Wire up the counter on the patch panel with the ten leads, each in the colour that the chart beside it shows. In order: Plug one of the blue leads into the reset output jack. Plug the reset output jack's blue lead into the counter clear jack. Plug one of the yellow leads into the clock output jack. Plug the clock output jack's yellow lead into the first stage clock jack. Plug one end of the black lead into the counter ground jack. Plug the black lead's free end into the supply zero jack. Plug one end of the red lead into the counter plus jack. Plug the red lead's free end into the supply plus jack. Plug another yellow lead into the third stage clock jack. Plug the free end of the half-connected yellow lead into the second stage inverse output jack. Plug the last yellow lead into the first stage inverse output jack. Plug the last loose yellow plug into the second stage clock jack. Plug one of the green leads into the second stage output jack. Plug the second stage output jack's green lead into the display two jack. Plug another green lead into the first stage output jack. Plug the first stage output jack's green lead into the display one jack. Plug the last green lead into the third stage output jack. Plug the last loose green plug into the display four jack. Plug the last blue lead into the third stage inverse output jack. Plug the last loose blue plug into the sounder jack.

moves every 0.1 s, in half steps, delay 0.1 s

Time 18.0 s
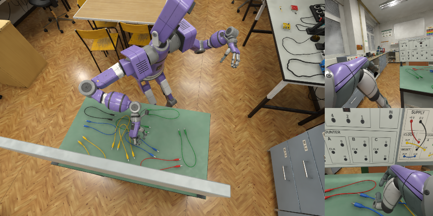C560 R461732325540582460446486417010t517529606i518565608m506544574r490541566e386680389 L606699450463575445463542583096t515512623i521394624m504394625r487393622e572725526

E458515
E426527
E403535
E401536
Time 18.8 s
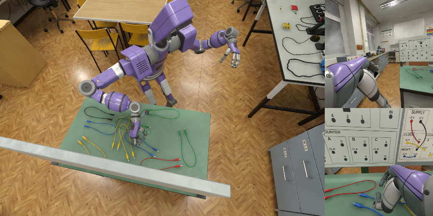C560 R461732325540582460446486417010t517529606i518565608m506544574r490541566e386680389 L606699450463575445463542583096t515512623i521394624m504394625r487393622e572725526

hold
hold
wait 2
R519512491
R537528480499498502500
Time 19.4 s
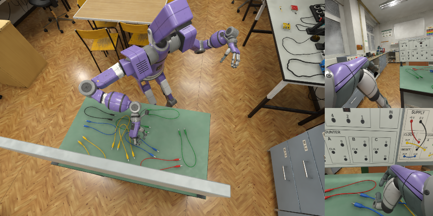C560 R461732325540582460446486417010t517529606i518565608m506544574r490541566e386680389 L606699450463575445463542583096t515512623i521394624m504394625r487393622e572725526

R549540474
R549546474500498500500
R543550479500498500500
R532552484500498500500
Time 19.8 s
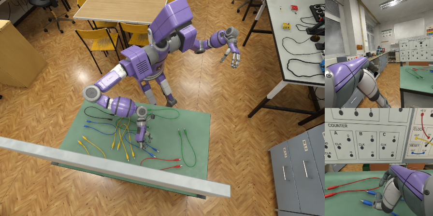C560 R470740321541582460447486416010t517529606i518565608m506544574r490541566e398674374 L606699450463575445463542583096t515512623i521394624m504394625r487393622e572725526

R523548489500498500500
R515540493
R507530498
R501522498
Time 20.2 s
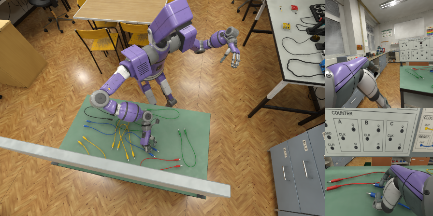C560 R476750318541582461448486416010t517529606i518565608m506544574r490541566e409672366 L606699450463575445463542583096t515512623i521394624m504394625r487393622e572725526

R500518500
R499516502t500503500i500497500
R499514502t500505500i500495500
R500510500
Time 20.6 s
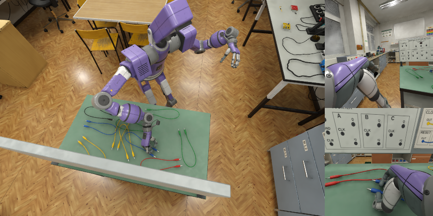C560 R476754318541582461448486416009t517530606i518564608m506544574r490541566e412673364 L606699450463575445463542583096t515512623i521394624m504394625r487393622e572725526

R500506500i501495500
Rt500502500i501495500
R498506499i501495500
R500508497t499502500i500495500
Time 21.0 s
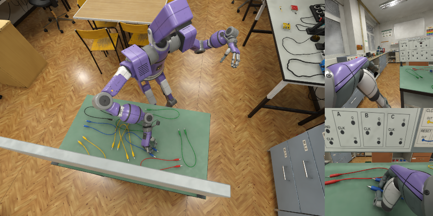C560 R476756318541582461448486416001t518534606i519558608m506544574r490541566e412674363 L606699451463575445463542583096t515512623i521394624m504394625r487393622e572725526

R498508499t500504498i501494497m500500499r500500499
R498508499t500510495i502489493m500500497r500500497
R498502499t501515492i503484490
R500494500i503485490m500500497r500500497
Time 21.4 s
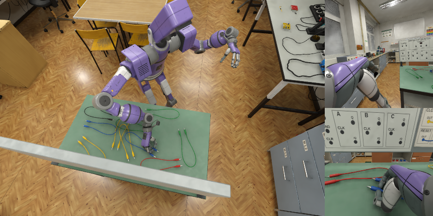C560 R476756318541582461448486416000t519535606i519556608m506544573r490541565e413674363 L606699451463575445463542583096t515512623i521394624m504394625r487393622e572725526

R500492500m500500497r500500497
Rt501514493i503486491m500500497
Rt500509495i502490494m500500497r500500497
Rt500507496i502492495m500500497r500501497
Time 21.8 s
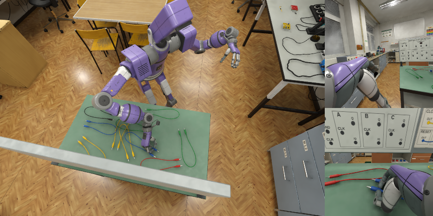C560 R476755318541582461448486416000t518535606i518556609m506544569r490541561e412673364 L606699450463575445463542583096t515512623i521394624m504394625r487393622e572725526

R500498500t500509496i502491495m500500497
R500488500t501511495i501489493m500500497r500501497
R500476500t501512494i501488492m500500497
R497456500500502500500r500501498
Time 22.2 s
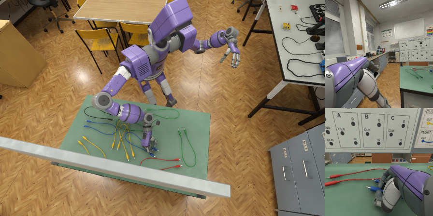C560 R476754318541582461448486416000t518535606i520556609m506544565r490542558e411673364 L606699450463575445463542583096t515512623i521394624m504394625r487393622e572725526

R492436497498506499500m500501498
R478420489493516492500r500501499
R461414482487528488500
R438408479485536484500
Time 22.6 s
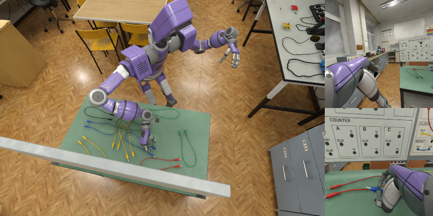C560 R474741317541581457443485419001t518535607i521556609m506545563r490543556e404671369 L606699450463575445463542583096t515512623i521394624m504394625r487393622e572725526

R421406482484542481500t503515492i501485491
R408414487485544477500t503517490i501483488
R400424494486546472500t503519488i502481486
R392438502489548465500t503521486i505480485e450540575
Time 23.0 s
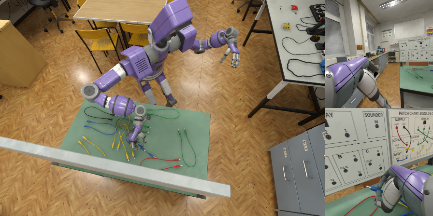C560 R458721312536570438421488441000t518535607i519556609m506545563r490543556e392675380 L606699450463575445463542583096t515512623i521394624m504394625r487393622e572725526

R392456512491550458500t503523485i505478483
R404482519495548456500t503524484i505477482
R427504521498546452500e484550553
R459532519502540447500t504524483i506477481e499564539
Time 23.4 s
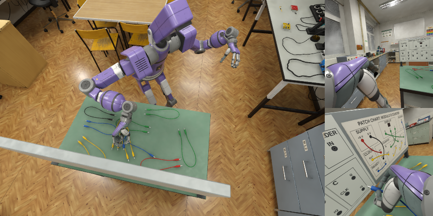C560 R435711313529556423405511472000t518535607i518556609m506545563r490543556e383684396 L606699451463575445463542583096t515512623i521394624m504394625r487393622e572725526

R490550517503534445500e515586526
R527552507504524451500t503523485i505478483e538606506
R556550499506516455500t503519488i505482486m500500499r500501499e559616491
R573546492506512458500t502514492i503486490m500501498e577614482
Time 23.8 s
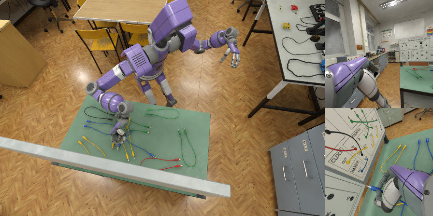C560 R434721316530547417414552498000t518535607i518556610m506545563r490543556e389709401 L606699451463575445463542583096t515512623i521394624m504394625r487393622e572725526

R592540486506506458500t502512493i503488491m500501499e595606475
R614536480506502458500e617602469
R625526475506500462500i503488492m500499501r500499500e640594469
R628514470506498465500t502512494r500499501e661582474
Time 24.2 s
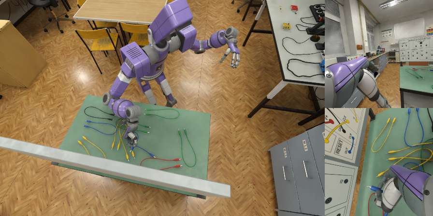C560 R452729314538542417431573505001t518535606i518556609m506546561r490544555e406725397 L606699450463575445463542583096t515512623i521394624m504394625r487393622e572725526

R627504469504494468500e667562481
R630500469501492471500e673544488
R628496467502492474500t501514492i503486490m500500501e668522491
R624490467502490477500t502517490i504484488e635496485
